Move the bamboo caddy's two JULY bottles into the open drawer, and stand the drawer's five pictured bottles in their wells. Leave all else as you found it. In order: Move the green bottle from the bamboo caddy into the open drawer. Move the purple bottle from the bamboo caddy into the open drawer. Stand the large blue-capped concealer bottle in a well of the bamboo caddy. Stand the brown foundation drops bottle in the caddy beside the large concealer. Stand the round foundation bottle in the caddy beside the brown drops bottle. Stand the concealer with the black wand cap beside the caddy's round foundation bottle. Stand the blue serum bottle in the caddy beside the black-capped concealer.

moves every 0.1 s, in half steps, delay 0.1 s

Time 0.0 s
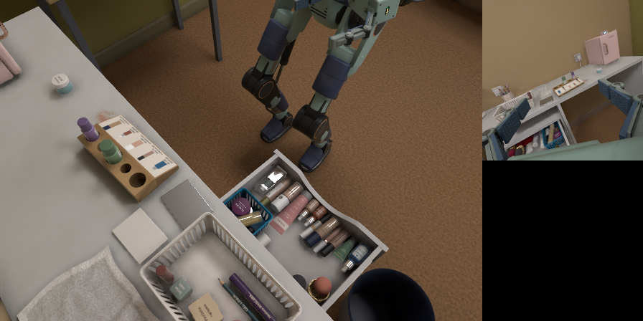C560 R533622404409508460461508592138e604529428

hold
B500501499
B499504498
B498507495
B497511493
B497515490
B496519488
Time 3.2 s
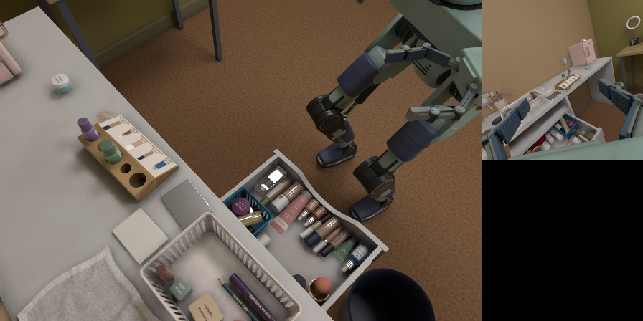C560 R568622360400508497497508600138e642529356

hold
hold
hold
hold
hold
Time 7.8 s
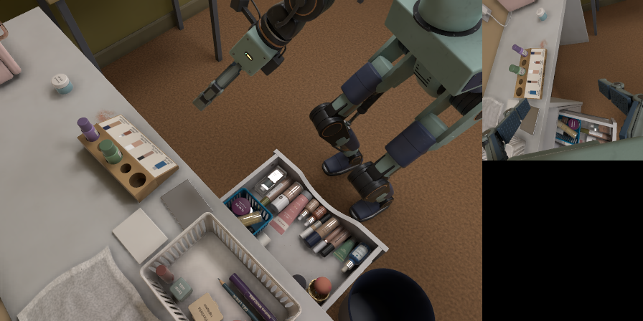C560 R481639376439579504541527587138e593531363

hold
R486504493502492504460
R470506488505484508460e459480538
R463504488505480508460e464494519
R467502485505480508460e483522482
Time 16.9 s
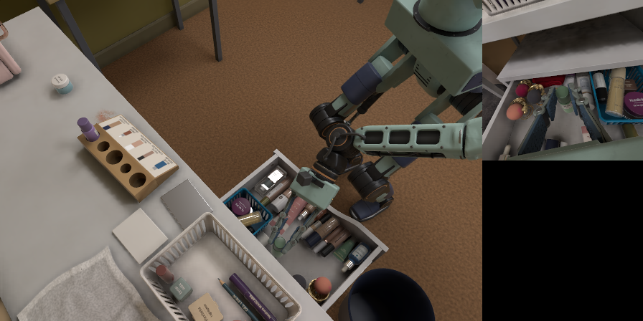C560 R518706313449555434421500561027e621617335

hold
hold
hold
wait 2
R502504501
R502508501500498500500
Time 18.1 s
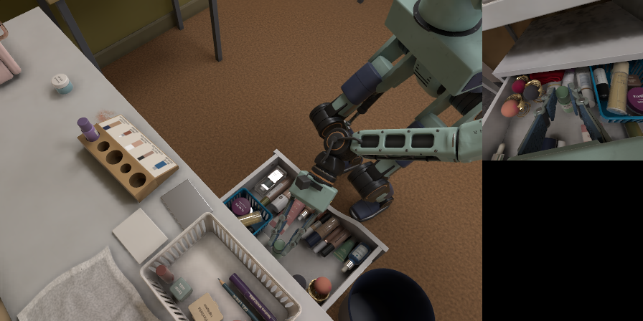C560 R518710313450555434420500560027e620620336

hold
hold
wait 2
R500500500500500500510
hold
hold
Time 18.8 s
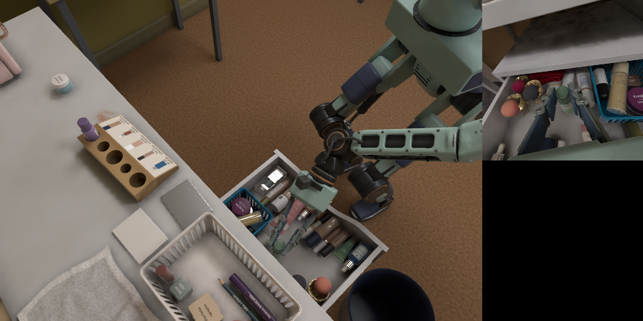C560 R518710313450556434420500560029e620619336

hold
hold
R504488505
R508472513
R511450519
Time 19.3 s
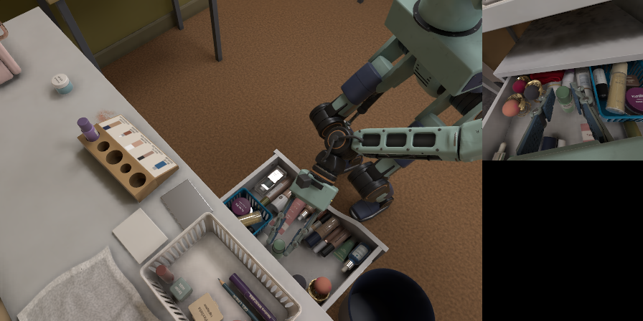C560 R519708314450556434420500560037e621619336

R511434524500502500500
R500420526500504500500
R480406527500506500500
R466404530498508499500
R457406536498510499500
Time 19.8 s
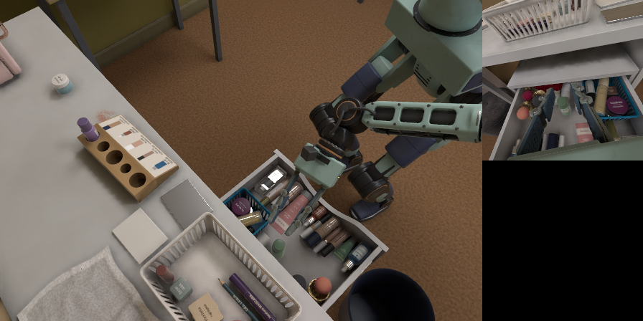C560 R516685322447556436423500564037e622602333

R449418545500510500500
R440432552500508500500
R430442559500508500500
R427448564500508500500
R425452563500508500500
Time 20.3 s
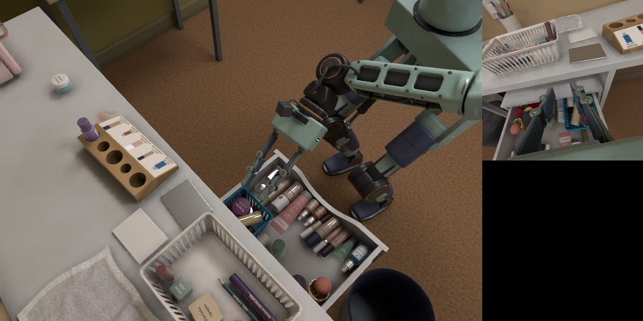C560 R501668335443556440428500569037e611593332

R425454563500508500500
R425454563500510500500
R427452564499510502500
R427452564499508502500e426488521
R427454564500508500500e430490523
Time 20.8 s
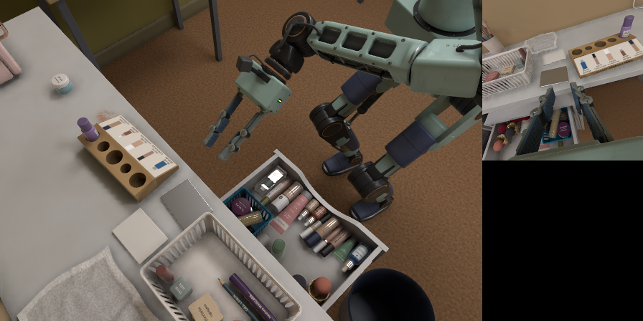C560 R481655352438556445434500575037e590588336

R422456561500510500500
R420458557500510500500
R414466551500510500500
R406472546502510501500
R402484534502508501500
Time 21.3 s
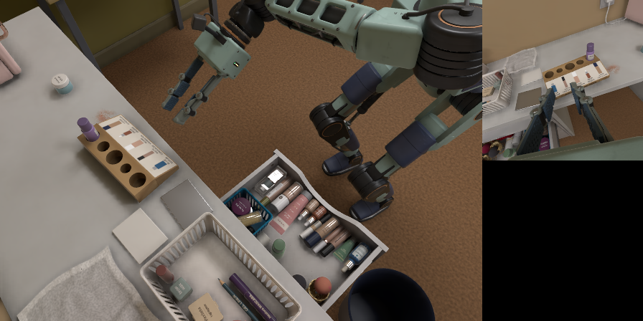C560 R458644368434556450440501580037e570584344

R397490526499510502500e437514542
R394496519499510502500
R393500514501510503500
R401504502
R414510485500504500500
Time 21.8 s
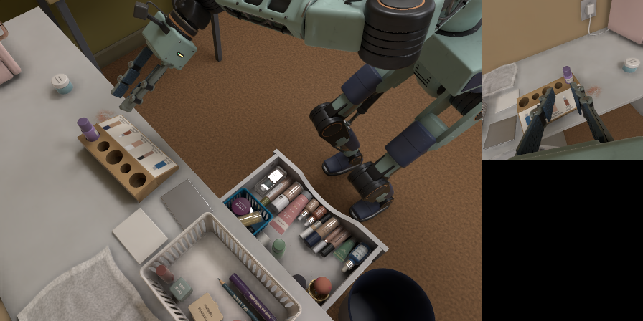C560 R430642374430556456446500584037e552586356

R440510475
R460510477499502502500
R481506485
R494502491
R501500496
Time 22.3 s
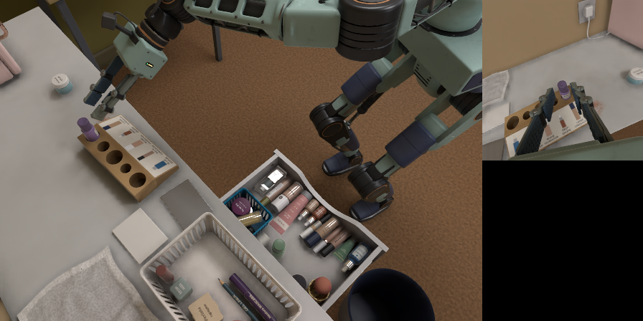C560 R417643370430556456448501585037e545589364

hold
hold
hold
R490510493
R480518487
R470526483e488526514
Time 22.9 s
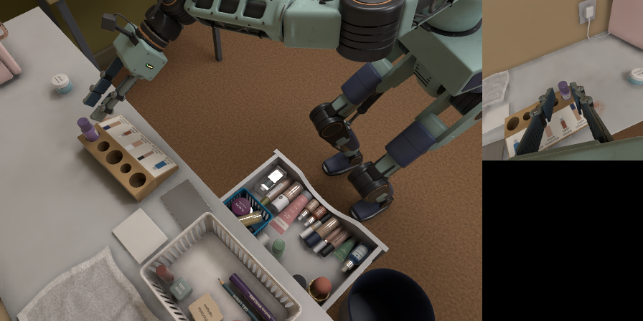C560 R417644369429556456448500585037e545590364

R469526482
R474522485
R482516488
hold
R498502499
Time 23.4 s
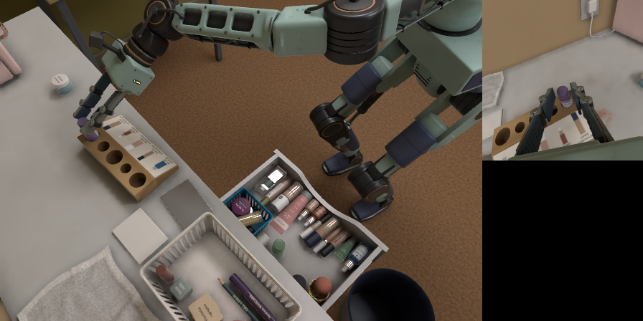C560 R409650365430556456448501585037e541595369

R500500500
hold
R500500500500500500480
hold
hold
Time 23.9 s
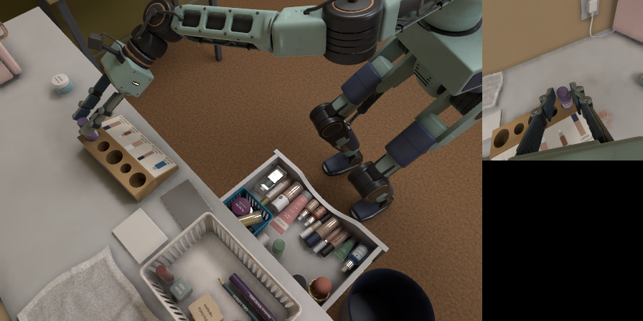C560 R409651365430556456448501585031e541595369

hold
hold
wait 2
R500500500500500500490
hold
hold
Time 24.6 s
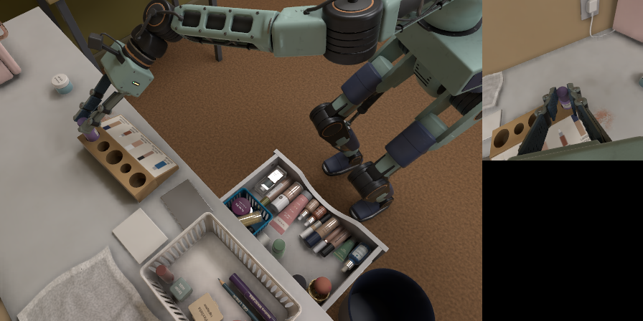C560 R409651365430556456448501585023e541595369

hold
hold
R500482500
R500464500
R502450501
R507446504
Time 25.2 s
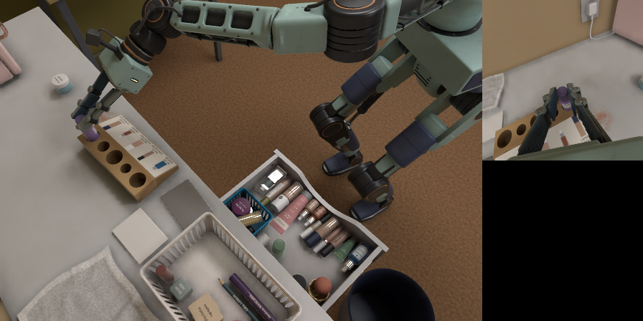C560 R409647365430556456448500585023e541593368

R531454515
R558468524
R582484510500494500500e546482451
R594494487500490500500
R598500471500488500500
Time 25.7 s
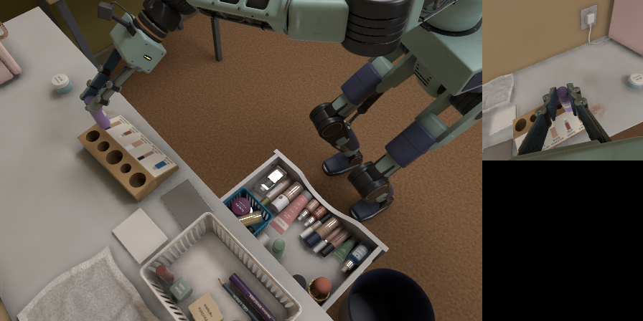C560 R423637368430556455446500584023e551585358

R600500465501488498500
R600502465501486498500
R598502464501486498500
R599502462499486497500e564492461
R599502462499486497500
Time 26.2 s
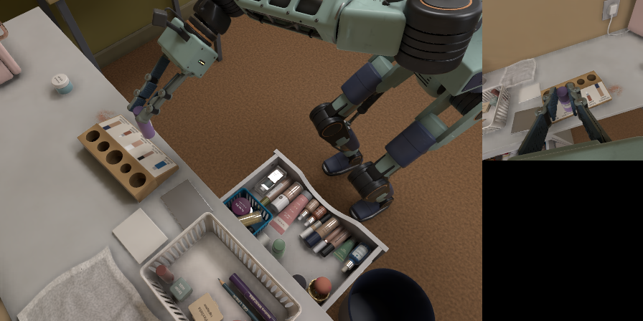C560 R447636360435556448438500578023e565581348

R599504462500486500500
R596506462500486500500
R592516458500486500500
R589526455501486498500
R587536451501486498500e562516478
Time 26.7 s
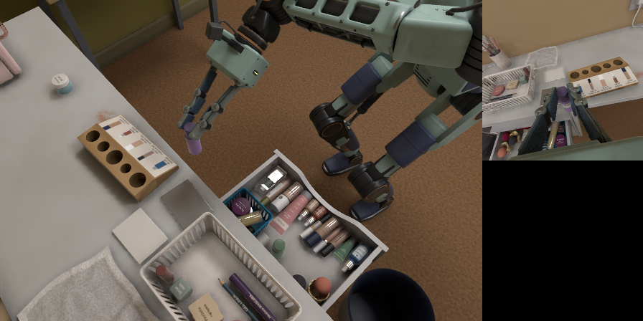C560 R474638350441556441429500570023e583579339

R582544451500486500500
R576550449500484500500
R569556449499486497500
R564560449499486497500
R567562448500486500500
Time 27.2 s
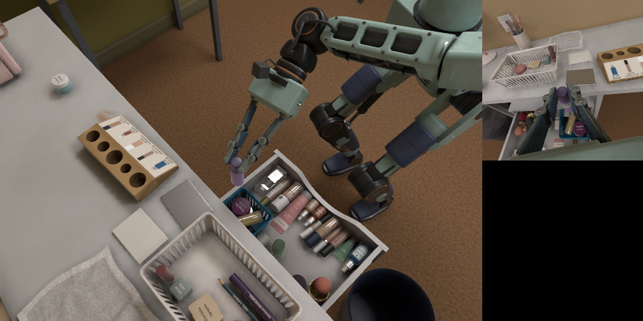C560 R495650336450556434421500561023e599584334

R566560450500486500500
R566560450500486500500e552534493
R567560448500486500500e553536496
R566558447500488500500
R564560449501488498500
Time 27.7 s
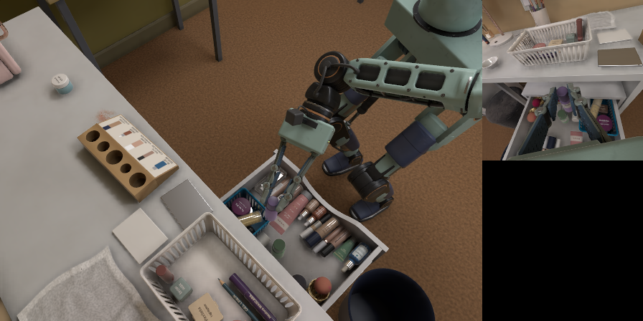C560 R514667322458556428414500550023e613593332

R563560451501486498500
R560552456500488500500
R551544462500490500500
R537534472500492500500
R524522482
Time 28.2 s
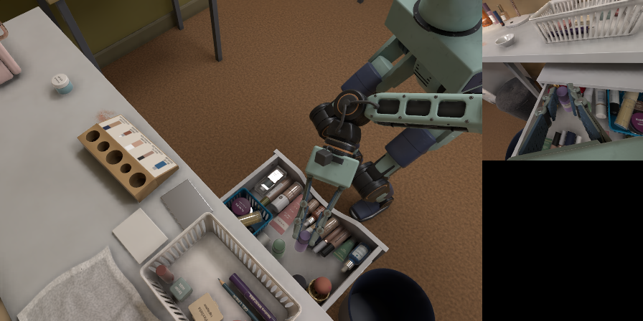C560 R530682309466556424409500541023e624599333

R511510490500498500500
hold
hold
R499498502
hold
hold
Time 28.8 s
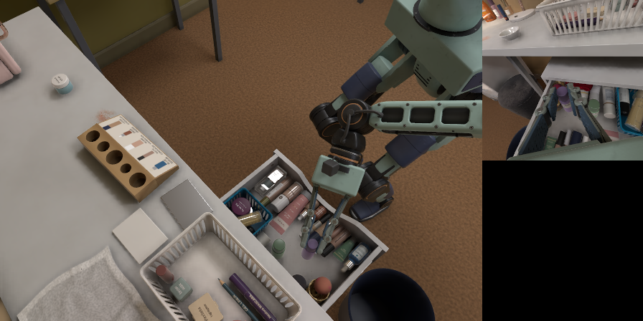C560 R534685307468556423408500538023e626601333

R500516500
R500536500
R500554500
R502564501500498500500
R502566501
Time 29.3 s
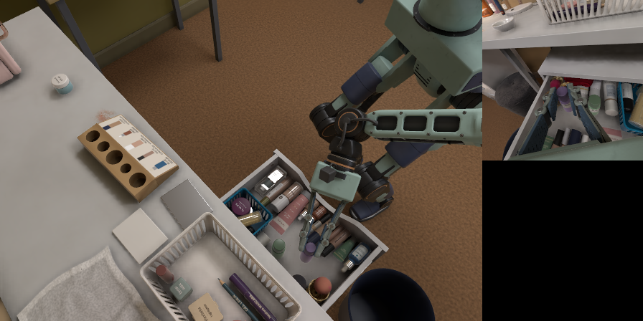C560 R534694307468556423408500538023e625606334

R500562500
R500548500
R502532501
R502516501
hold
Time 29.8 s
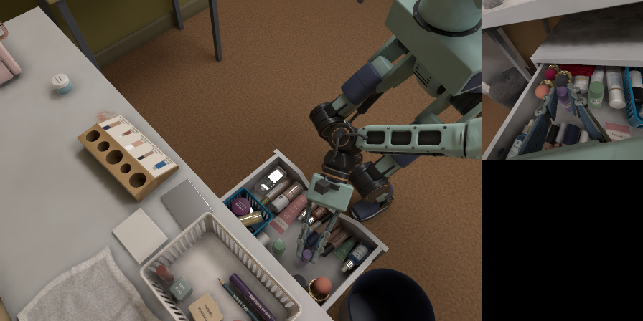C560 R534707307469556423407500538023e622616335

hold
hold
R500502500
R500506500
R500508500
R500510500
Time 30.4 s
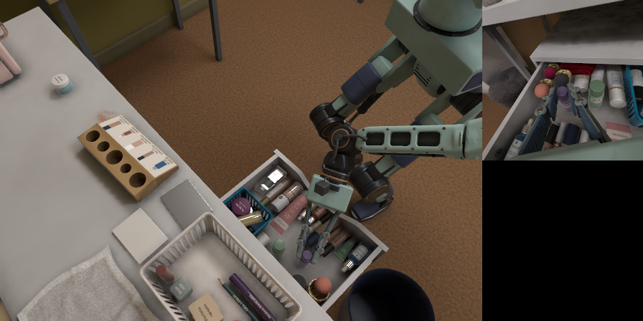C560 R534708307469556423407500538023e622617335

R500510500
R500500500
hold
hold
hold
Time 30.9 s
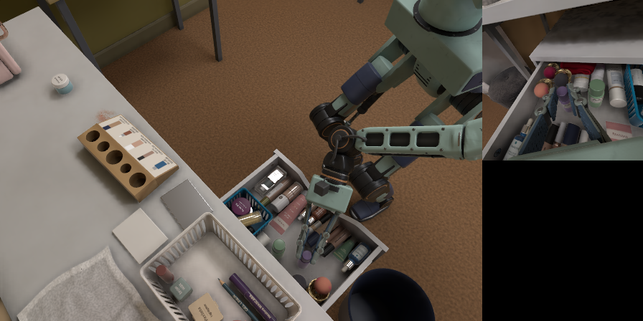C560 R534709307469556423407500538023e622617335

hold
hold
R500500500500500500511
hold
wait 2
R501496503
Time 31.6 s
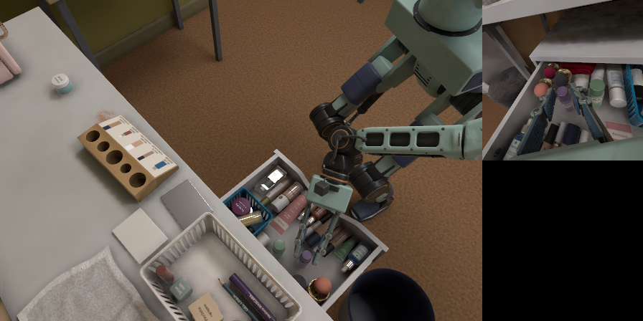C560 R534709307469556423407500538034e622617335

R503482509
R506468516503502499500
R509456523505502496500
R511454524509504494500
R510472518516508487500
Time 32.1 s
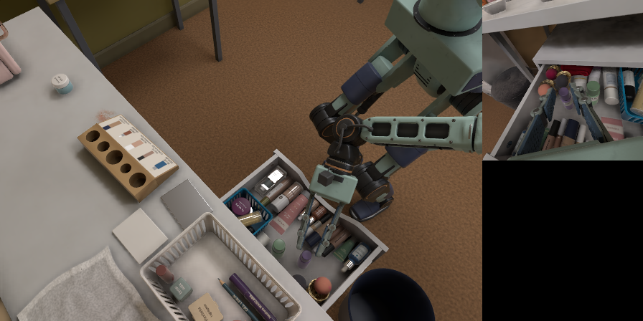C560 R535701311469558425408501539034e624612334

R507490512525510480500
R505500510529510478500
R503500509529512478500
R505500508529512478500
R506500509528512480500
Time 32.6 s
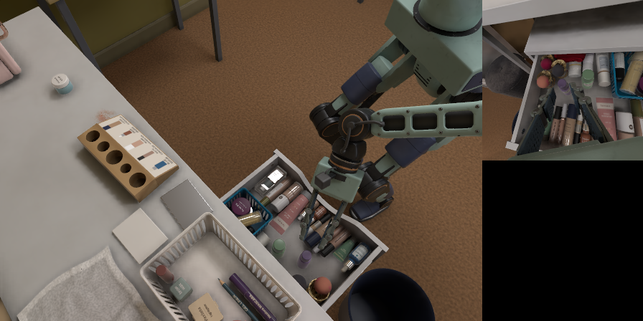C560 R537699314475579444413507549034e624595333

R506500509528512480500
R506502509529512478500e476450504
R506504509529512478500e476462504
R507508512529512478500e470478502
R508514513529510478500e474494500
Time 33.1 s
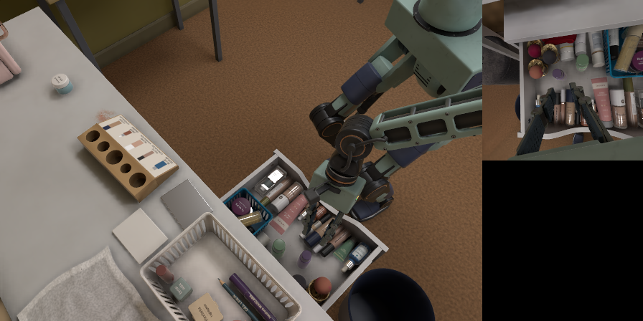C560 R539699317487594469421509560034e619581334

R508520513529510478500
R510524511529512478500
R507528512528512480500
R508530513528512480500
R508532513529512478500
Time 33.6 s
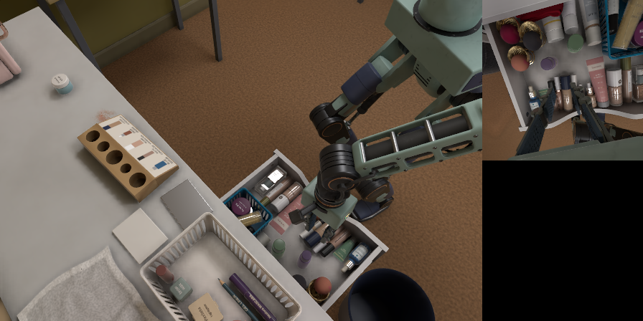C560 R541705320505600496429506570034e610584333

R508534510529512478500
R506536509528512480500
R506532506521510485500
R502526504514506490500
R502516501506504494500
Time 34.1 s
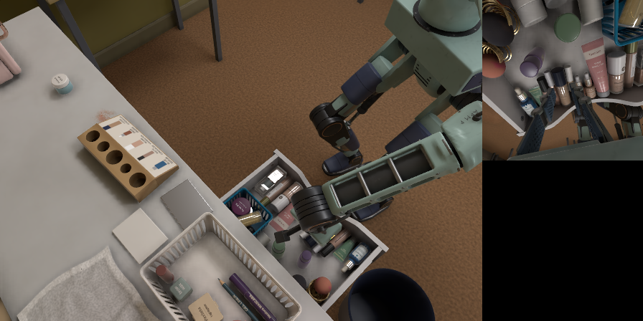C560 R543714322522596519437499578034e598599334

hold
hold
hold
hold
R501504498498500499500
R501508498
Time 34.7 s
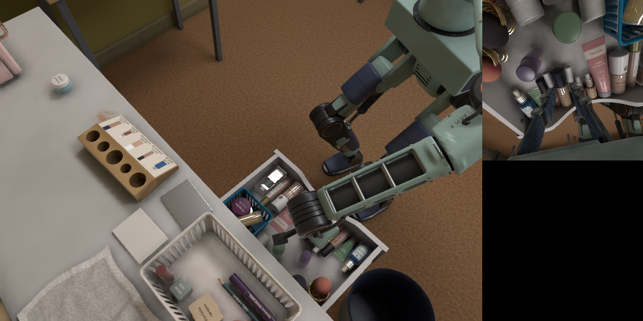C560 R543715322524595520438499579034e596602334

R501510498497500501500
R501508498
R501508498
R500510500
R500510500
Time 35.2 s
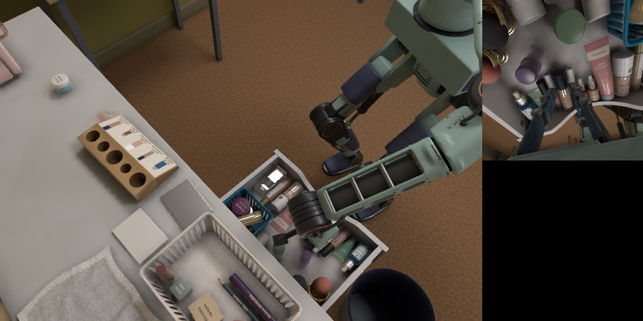C560 R543717322524595518438501579034e595603334

R500508500
R500508500
R500508500
hold
R500500500
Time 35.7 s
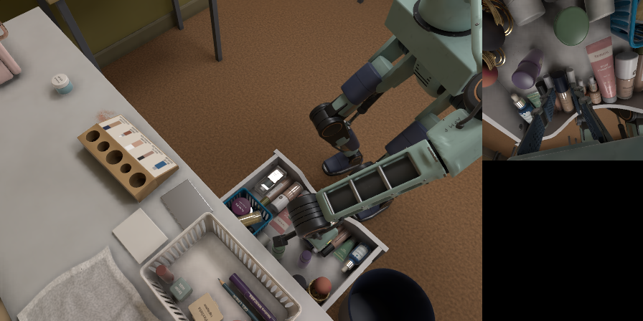C560 R543720322524595518438501579034e595604335

hold
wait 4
R500500500500500500488
hold
hold
hold
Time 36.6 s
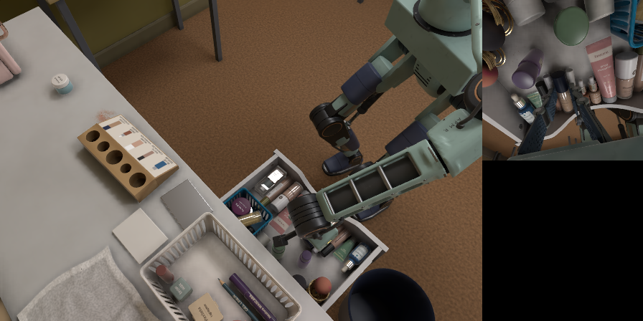C560 R543719322524595518438501579028e595604335

hold
R500500500500500500492
hold
hold
R497484498
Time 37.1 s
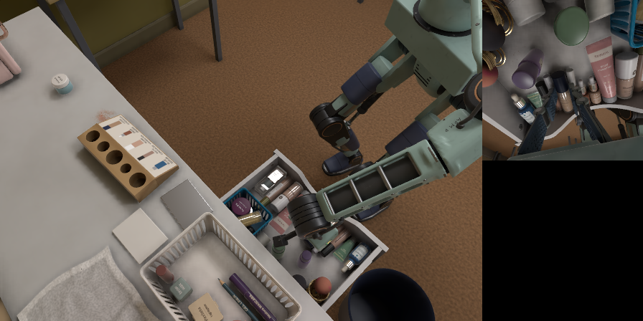C560 R543720322524595518438501579027e595604335

R492464497
R488444500496502507500
R483434503490504515500
R478426507485504523500
R474420514481506528500
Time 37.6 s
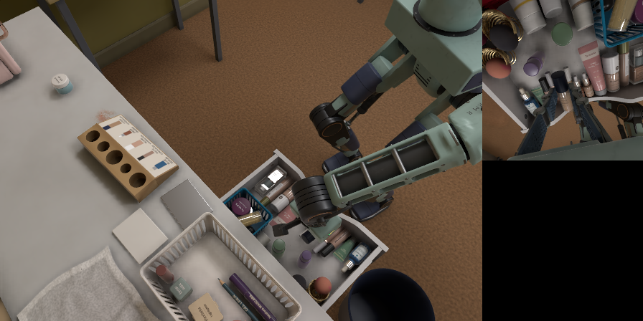C560 R540707322517598512440500580027e599595333

R473418516479506529500e562420504
R467418517480506530500e554430509
R456418524482506531500e542436513
R446422532483508530500e526442515
R434430538484508525500e506452513
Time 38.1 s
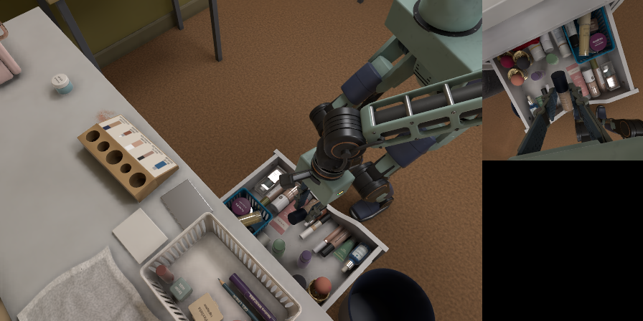C560 R530685327488599492444500583027e614574335

R427440543487506523500
R419446547490506522500
R419448547490506520500
R418448549490506520500e464484508
R418450549490508520500e465492506
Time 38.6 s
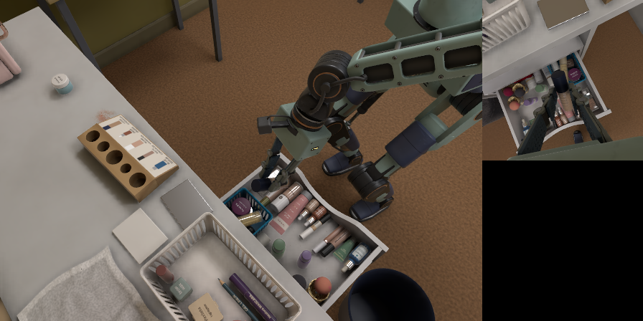C560 R509668339468593482450499586027e609563338

R419450547490508522500e461492508
R418448549490506522500e458492509
R418448549490506520500e454498508
R418450549490508520500
R416450548490506520500
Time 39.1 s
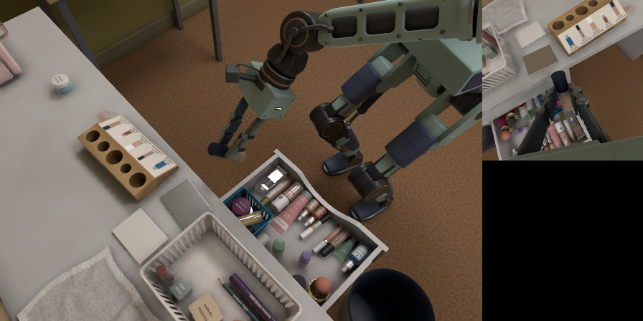C560 R486655353450583476456499590027e598561341

R416450545491506521500
R412454543490504520500e442514512
R409460541489500521500
R404470538489496521500
R401476531490494520500
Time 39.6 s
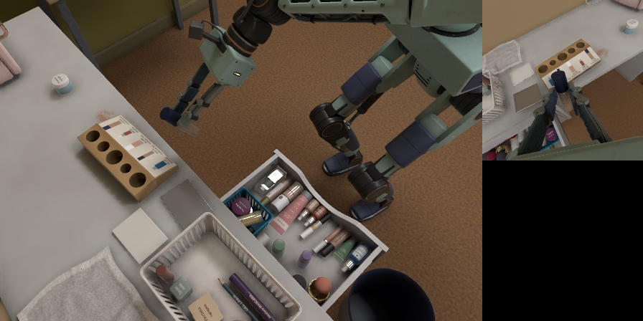C560 R459642365434568468457500590027e577564346

R398484524491492518500
R395490518491490518500
R395498515492486516500e412548547
R396500513492486516500e415552554
R402502508492486516500e420550560
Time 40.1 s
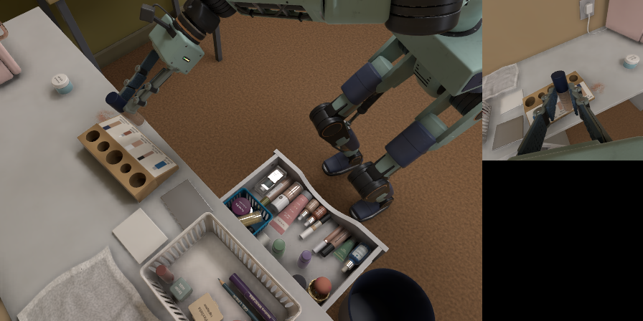C560 R433640371429556458449500586027e557572356

R412506500492490512500
R427510483496494507500
R442514472498498503500
R459514471
R474510478499500502500
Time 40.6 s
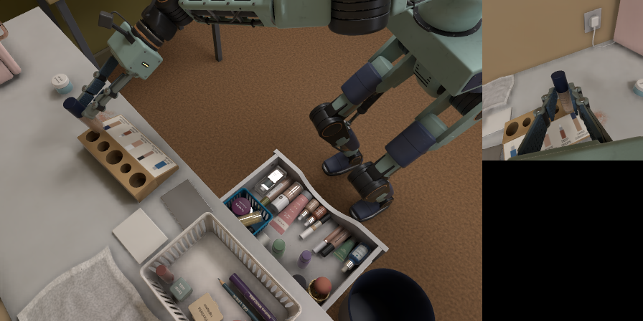C560 R413642368428549450443500582027e541583370

R487506487
hold
R501500498
hold
hold
R500504500499500502500
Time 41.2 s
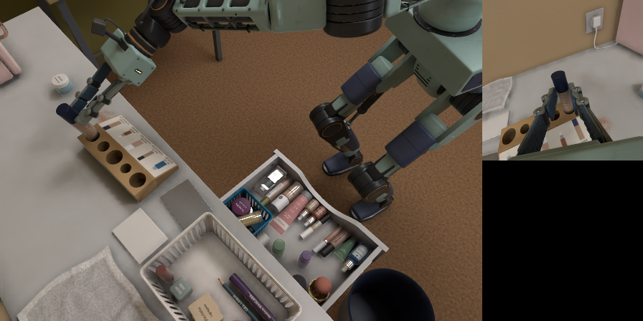C560 R410643366428548450443500582027e540585371

R500508500
R498510499
R497508498501500503500
R498506499499500504500
R501506498496500507500
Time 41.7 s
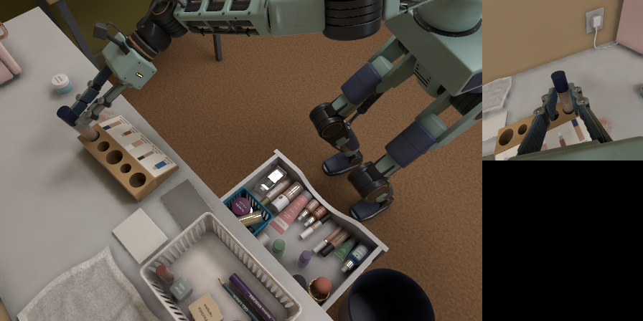C560 R410645365427547450443499582027e539586371

R503504502493500510500
R507506504493500510500
R508506505493500510500
R508506503492500509504
R505506503493498507500
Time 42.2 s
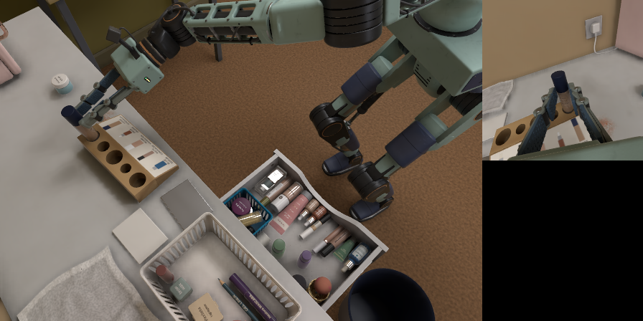C560 R411647366423537448443499582027e540589370

R507508504495498508500
R507508504496500507500
R503508502497500505500
R502510504498500503500
R501512503
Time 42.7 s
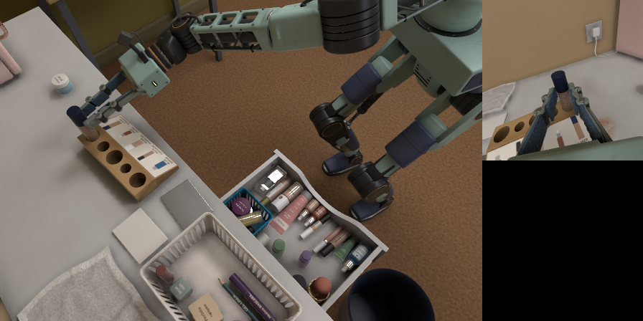C560 R412649367422530445443500582027e540592370

R500512500
R501510498
R500510500
R500510500
R500510500
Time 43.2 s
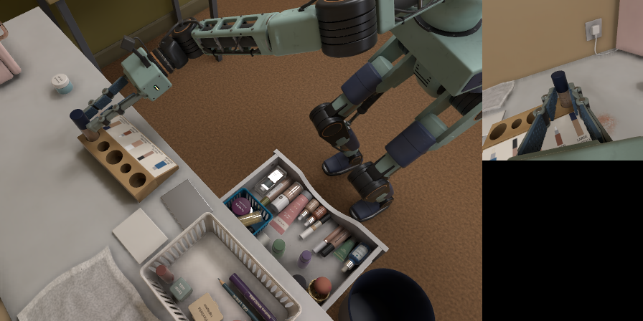C560 R412652367422530445443500582027e539594371

R500510500
R500510500
hold
R500502500
R500500500501500498500
